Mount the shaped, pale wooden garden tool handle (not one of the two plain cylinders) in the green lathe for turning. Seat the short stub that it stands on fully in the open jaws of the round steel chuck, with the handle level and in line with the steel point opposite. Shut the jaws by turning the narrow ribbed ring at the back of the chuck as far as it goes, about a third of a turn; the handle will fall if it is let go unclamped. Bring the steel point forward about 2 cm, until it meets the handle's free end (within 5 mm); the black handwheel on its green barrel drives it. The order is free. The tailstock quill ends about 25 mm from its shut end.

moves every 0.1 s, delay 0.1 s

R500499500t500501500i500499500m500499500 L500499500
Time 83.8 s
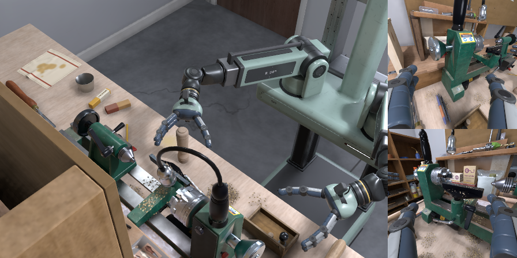C547 R486737460490512401401500510126t500425646i512574647m488574647e515733530 L557733394407529477474495597126t500575645i512426647m488426647e623722430

R502499499501500501500t500512500i500488500m500488500
R505498499502499503500
R510498497505498505500t500510499i500490499m500490499
R516497496508496508500t500507499i500490499m500490499
R522496494511495512500t500506500i500489500m500489500
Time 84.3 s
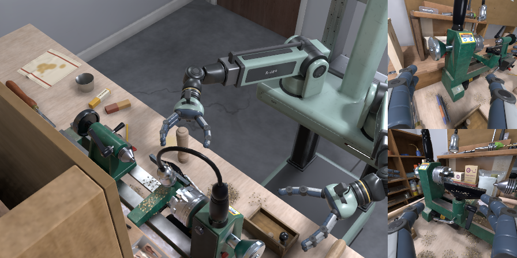C547 R488737459490515402401496509105t500438646i512560647m488560647e516732530 L557733394407529477474495597126t500575645i512426647m488426647e623722430

R527496493514494515500t500506500i500488500m500488500
R528496494516494517500t500506500i500488500m500488500
R527496495517494517500t500507500i500489500m500489500
R524497497517494517500t500508500i500495500m500495500
R521498498517495517500t500509500i500496500m500496500
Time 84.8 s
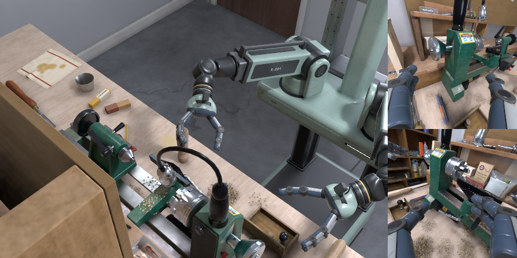C547 R499736457493533406404474498078t500448646i512543647m488543647e523724527 L557733394407529477474495597126t500575645i512426647m488426647e623722430

R517498499517496518500t500509500
R514498500518496518500t500501500i500495500m500495500
R511499502518497517500t500512499i500487499m500487499
R509501504519498517500t500506500i500496500m500496500
R507503506519499516500t500501500i500504500m500504500
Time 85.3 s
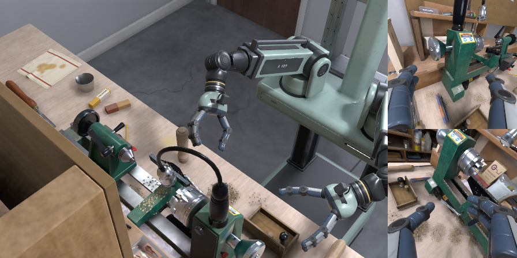C547 R505736457487552416413453484056t500460645i512534646m488534646e531715522 L557733394407529477474495597126t500575645i512426647m488426647e623722430

R505504508520499516500t500497500
R502506510520500515500
R500508511520500515500
R499510512521501514500
R498512513521502514500
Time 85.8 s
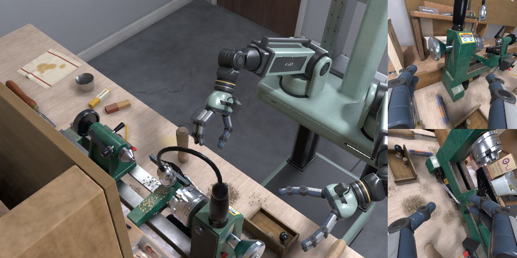C547 R506739461474569433426441468064t500459645i512540646m488540646e538709518 L557733394407529477474495597126t500575645i512426647m488426647e623722430

R497514515522502513500
R496516516522502513500
R495517517522503512500
R495519518522503511500
R496520518523503511500
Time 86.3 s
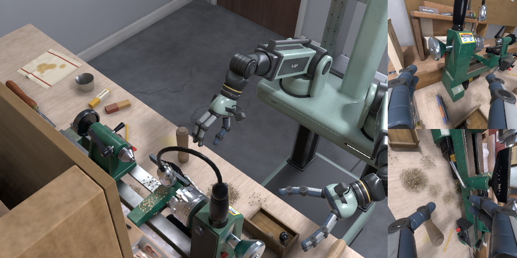C547 R504746468458580456436440452064t500459645i512540646m488540646e544708512 L557733394407529477474495597126t500575645i512426647m488426647e623722430

R496521518523503510500
R496521518523503510500
R496521519524503510500
R497521518524503510500
R498521518524503510500
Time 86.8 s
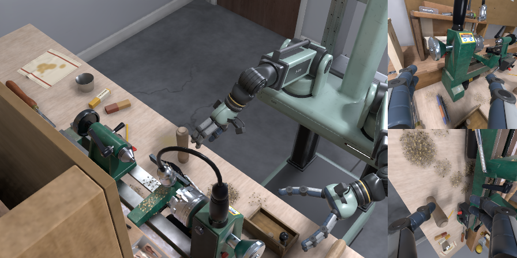C547 R502755476445582485442449436064t500459645i512540646m488540646e549714505 L557733394407529477474495597126t500575645i512426647m488426647e623722430

R498520517523503509500
R499519517523502509500
R499518515523502510500
R500516514523501510500
R500515511523501510500
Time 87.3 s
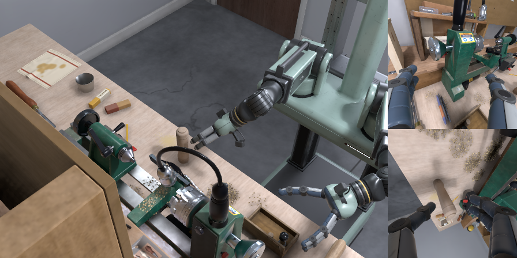C547 R501763484434574513446464424064t500459645i512540646m488540646e553723498 L557733394407529477474495597126t500575645i512426647m488426647e623722430

R500513508523501510500
R500512505523500511500
R501511503523500512500
R502510501523499512500
R503509499522499512500
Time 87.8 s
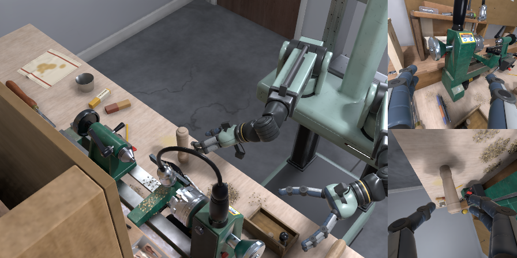C547 R501768487424555534449482416064t500459645i512540646m488540646e557736490 L557733394407529477474495597126t500575645i512426647m488426647e623722430

R504508497520499512500
R504506496518498511500
R504505496515499509500
R503503497511499507500
R502502498507499504500
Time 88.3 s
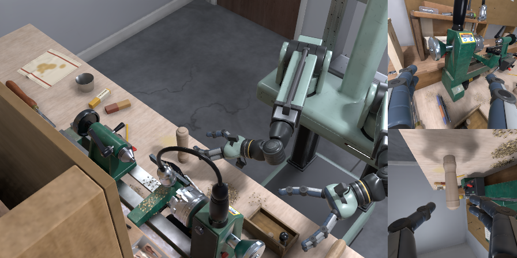C547 R503771486416532544453497412064t500459645i512540646m488540646e562749483 L557733394407529477474495597126t500575645i512426647m488426647e623722430

hold
hold
hold
R493501504t500505500i500495500m500495500
R486504508t500509499i500494500m500494500
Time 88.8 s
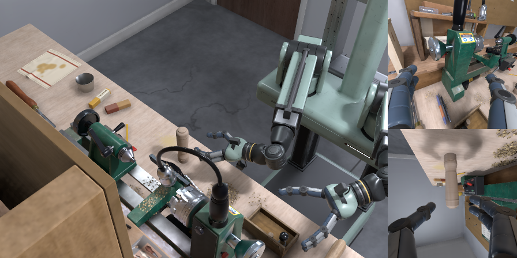C547 R503771486415528545453500411064t500459645i512540646m488540646e563752482 L557733394407529477474495597126t500575645i512426647m488426647e623722430

R474508515t500504500i500496500m500496500
R466510519t500510498i500492499m500492499
R464511520t500498500i500499500m500499500
R467510519i500501500m500501500
R475508515500500500500t500495501
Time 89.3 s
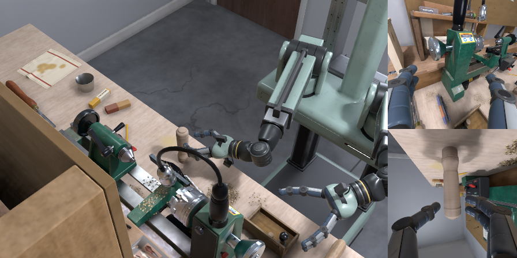C547 R492775492415528545453500412048t500467644i512533646m488533646e555755486 L557733394407529477475495597126t500575645i512426647m488426647e623722430

R482505510
R490503506
hold
R498500501
Rt500505500i500495500m500495500
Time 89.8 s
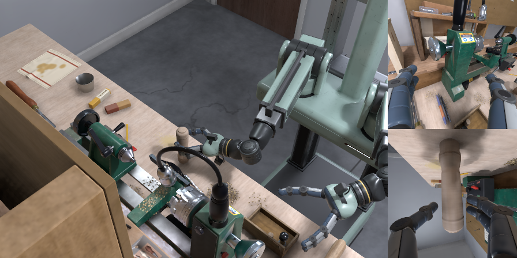C547 R486777495415528545453500412054t500464645i512535646m488535646e550756489 L557733394407529477474495597126t500575645i512426647m488426647e623722430

hold
Rt500505500
Rt500505500i500495500m500495500
Rt500505500
Rt500505500i500496500m500496500
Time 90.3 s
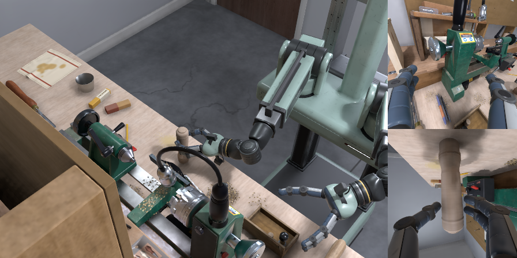C547 R486777495415528545453500412041t500470645i512529646m488529646e550756489 L557733394407529477475495597126t500575645i512426647m488426647e623722430

Rt500501500i500496500m500496500
Rt500499500i500496500m500501500
Rt500507498m500496499
Rt500520493i500488496m500487496
Rt500531487i500479492m500478492
Rt500532486i500476491m500475491
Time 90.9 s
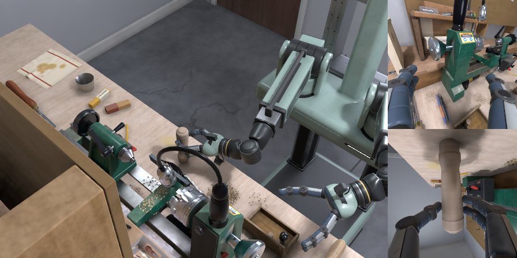C547 R486777495415528545453500412036t500473645i512526647m488527646e550756489 L557733394407529477474495597126t500575645i512426647m488426647e623722430

Ri500475491m500475491
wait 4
R500498500
hold
hold
hold
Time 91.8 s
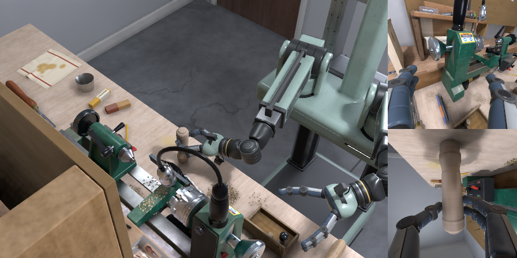C547 R486776495415528545453500412034t500475644i512525646m488526646e550756489 L557733394407529477474495597126t500575645i512426647m488426647e623722430

hold
R500496500e500497499 L500496500e500497500
R500490500e500491499 L500490500e500491500
R500482500e500484499 L500482500e499483499
R500474500e500476500 L500475500e500476500
R500471500e500473500 L500472500e499473500
R500471500e500472500 L500471501e500472500
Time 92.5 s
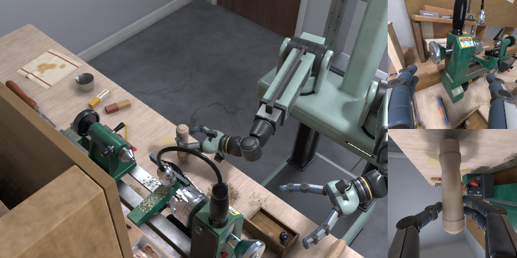C547 R486773495415528545453500412034t500475644i512525646m488526646e550752489 L557729394407529477474495597126t500575645i512426647m488426647e623717430

R500470500e500471500 L500470501e500471500
R500471501e500472500 L500471501e500471500
R500469501e500471500 L500470500e499470500
R500470500e500471500 L500470500e500471500
R500472500e499473499 L500472500e500473500
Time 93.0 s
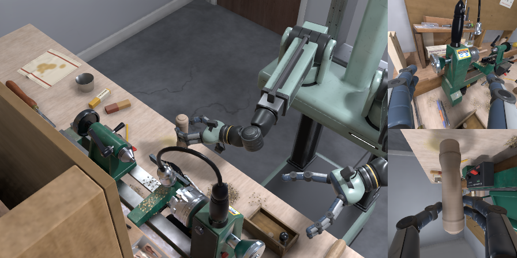C547 R486760495415528545453500412034t500475644i512525646m488526646e550740489 L557716394407529477474495597126t500575645i512426647m488426647e623705430

R500476500e499477499 L500476500e499476500
R500475500e500476499 L500475500e500475500
R500474500e499475499 L500474500e499474500
R500472500e499473499 L500472500e500472500
R500472500e499473499 L500472500e499473500
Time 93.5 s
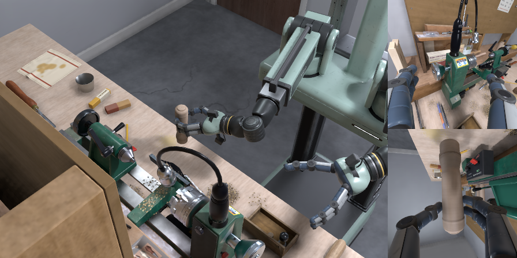C547 R486749495415528545453500412034t500475644i512525646m488526646e550729489 L557706394407529477474495597126t500575645i512426647m488426647e623695430

R500474500e499475499 L500474500e499475500
R500476500e499477499 L500477500e500477500
R500481500e499481499 L500481501e499481500
R500487500
hold
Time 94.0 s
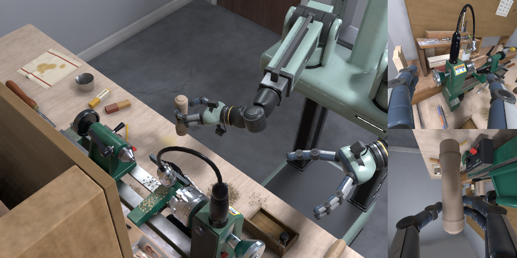C547 R486740495415528545453500412034t500475644i512525646m488526646e550719489 L557696394407529477474495597126t500575645i512426647m488426647e623685430

L499498500
hold
hold
hold
hold
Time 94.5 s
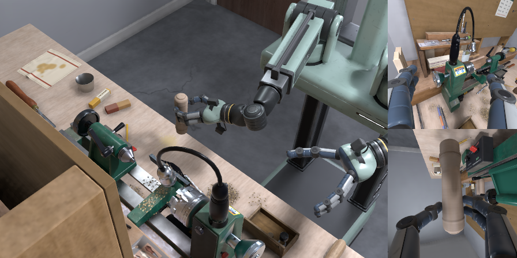C547 R486738495415528545453500412034t500475644i512525646m488526646e550718489 L557695394407529477475495597126t500575645i512426647m488426647e623683430

R498496498498501500500 L498501500499500498500
R496492496496501499500 L495504500497499496500
R492485491491501497500 L490508500494498493500
R489478487487500495500 L486512501490497491500
R486470482483500494500 L482516501487497488500
R484465478481499493500 L480518502485497485500
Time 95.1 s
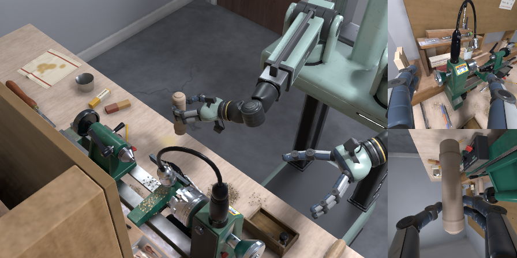C547 R484734493416534543452494412034t500475644i512525646m488526646e547712488 L554697394410534474473502596126t500575645i512426647m488426647e620683432

R484461475479499492500 L478518502483497484500
R484460474479498491500 L478516503481497484500
R485459473478497491500 L478514504480498485500
R486460472478496491500 L479513505480499486500
R486462471479495491500 L479512506480500486500
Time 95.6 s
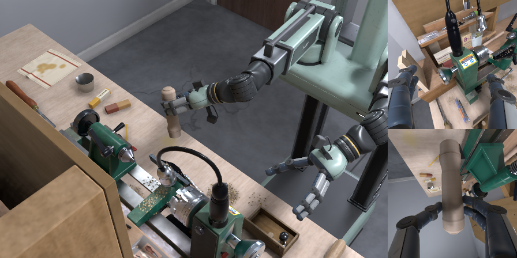C547 R478720482421554530452476416034t500475644i512525646m488526646e539691485 L546705394419544461472530591126t500575645i512426647m488426647e609684438

R487465469480494490500 L478512507480500486500
R488470468480492489500 L477512509480501487500
R489475467481492488500 L477512510479502487500
R489482466482491488500 L477511513479503488500
R490488465483491487500 L476512515479504488500
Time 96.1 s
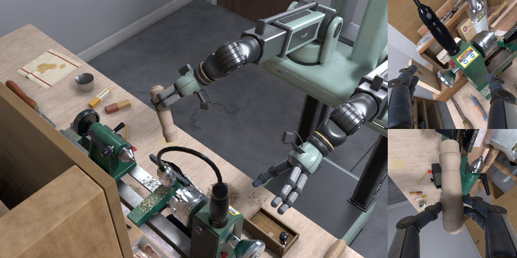C547 R473708469429571505453460421034t500475644i512525646m488526646e530672485 L537710397428546448482559578126t500575645i512426647m488426647e598688446

R490497464483491486500 L476513517479505489500
R490504464484491484500 L475513519479506489500
R490512464485491484500 L474513522480507489500
R490518464485491483500 L474514524480508489500
R490523464485491483500 L474515526480509489500
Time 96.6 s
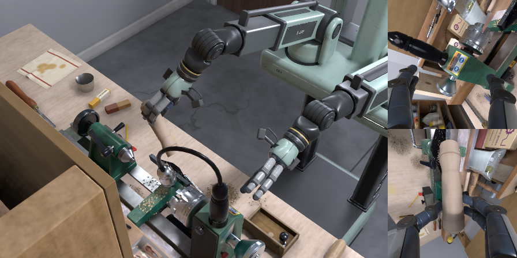C547 R469707454446582480454452426034t500475644i512525646m488526646e518666483 L527715403431541440498582558126t500575645i512426647m488426647e588694455

R490527466486492482500 L474515529480510490500
R490526469487493484500 L474516531480511490500
R491524474488494485500 L474516533481511491500
R493518481491496489500 L476515532483511492500
R496513486493497492500t500530487i500474490 L479513530485510493500
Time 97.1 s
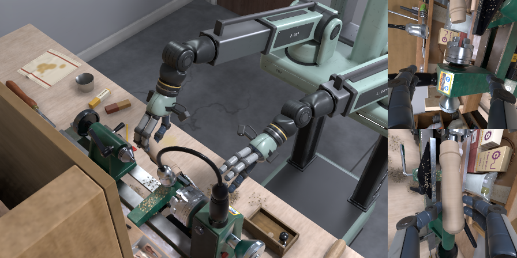C547 R466718439470586460450450430034t500475644i512525646m488526646e502672480 L516722415429534439518593532126t500575645i512426647m488426647e581702464

R498507492 L484510523488508495500
L489507517492506496500
hold
L498501505498502499500
hold
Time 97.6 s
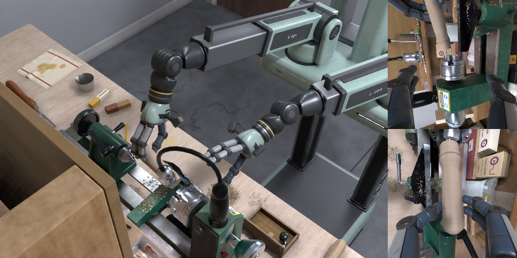C547 R464721436477586454448449431034t500475644i512525646m488526646e497675480 L509726424425531442528595514126t500575645i512426647m488426647e578707470

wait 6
R501498500
hold
hold
R500503497500500497500 L500501497498498501500t500488500i500512500m500512500
R499508494501500495500 L499503494496496503500
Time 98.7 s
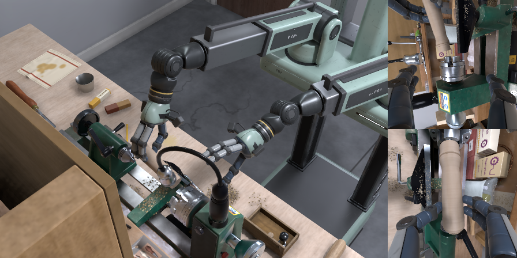C547 R465721436477586454448449431034t500475644i512525646m488526646e497675480 L509726424424530442528595513126t500575645i512426647m488426647e578708470

R497513491502500492500 L496508490493493505500t500489499i500511499m500511499
R496516489502500490500 L494510487491491507500t500494499i500503499m500503499
R498517489501500489500 L493514485489489509500t500501500i500504500m500504500
R500516490500500490500 L492515483487488511500t500501500
R504514491498500491500 L491515483486487512500t500499500i500502500m500502500
